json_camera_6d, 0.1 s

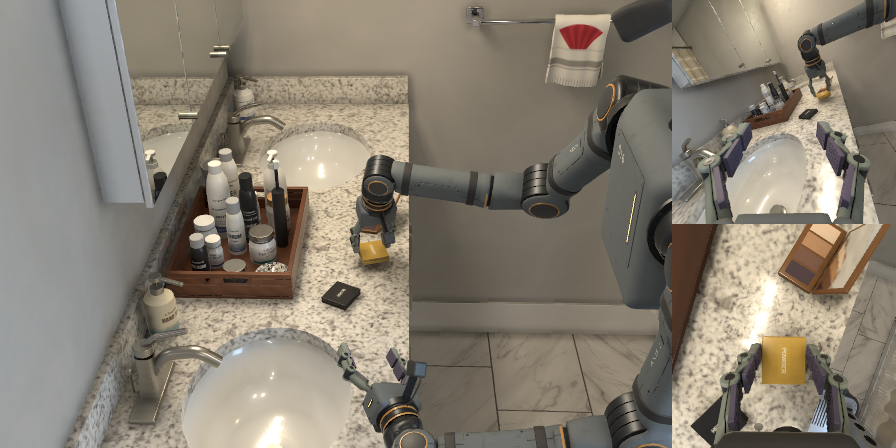R 79 41 1862, -5 61 79, 97 -16 18, 59. L 55 221 1424, -28 -55 78, 89 16 43, 84. Camera 1106, -4 -84 -55
{"right": {"position": [0.079, 0.041, 1.862], "rotation": [-0.231, -0.778, 0.584, 0.972, -0.156, 0.177], "gripper": 0.059}, "left": {"position": [0.055, 0.221, 1.424], "rotation": [0.366, -0.816, -0.446, 0.886, 0.160, 0.434], "gripper": 0.084}}

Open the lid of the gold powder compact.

{"right": {"position": [0.075, 0.012, 1.837], "rotation": [-0.230, -0.771, 0.594, 0.972, -0.152, 0.180], "gripper": 0.050}, "left": {"position": [0.055, 0.221, 1.423], "rotation": [0.366, -0.816, -0.447, 0.886, 0.160, 0.435], "gripper": 0.084}}
